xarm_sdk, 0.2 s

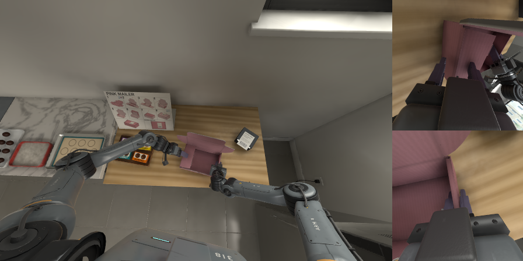R 368 -111 31, 60 -6 -80, -7 -100 2, 15. L 367 134 85, -3 -58 -81, -4 -81 58, 55. Base. Head 12 69. Camera 215 12 974, 36 8 -93, 21 -98 0
right.set_servo_cartesian([367.8, -110.6, 31.5, 178.4, -37.1, -2.9])
right.set_gripper_position(131)
left.set_servo_cartesian([366.5, 134.0, 84.8, 144.2, -0.2, -2.7])
left.set_gripper_position(494)
base.move(0.0, 0.0, 0.0)
head.move(11.9, 68.7)

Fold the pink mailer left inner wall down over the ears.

right.set_servo_cartesian([368.1, -111.7, 28.6, 177.9, -37.9, -2.7])
right.set_gripper_position(113)
left.set_servo_cartesian([366.4, 122.1, 81.8, 153.8, -1.3, -2.8])
left.set_gripper_position(449)
base.move(-0.1, 0.1, 0.0)
head.move(12.1, 68.7)
